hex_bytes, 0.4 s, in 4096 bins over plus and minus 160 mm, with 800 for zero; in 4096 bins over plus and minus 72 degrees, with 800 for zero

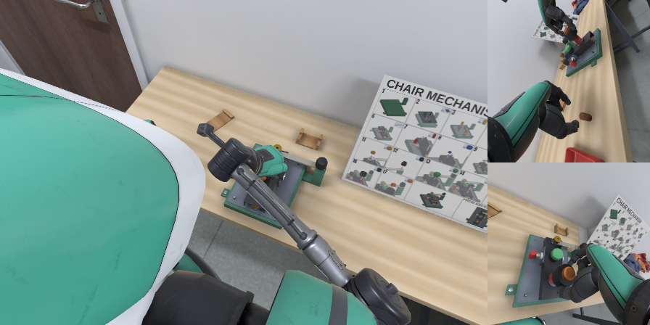R 38 712 418, 0 100 1, 76 0 65, 32, tips 14 14 124, 14 77 126, 6 45 63, -10 43 56, -22 41 51. L -236 753 517, 14 94 31, -98 18 -8, 23, tips 15 -20 124, 15 -73 125, 6 -43 74, -10 -40 66, -22 -39 60. Base. Camera 1664, -1 84 54, 100 1 0

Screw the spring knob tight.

8218118078017FA3A491B80E7B680080D86D7FF8007ED8648067F982D7F67EE839800800800800800800C28800800800800800800800800800800800800800800800800800800
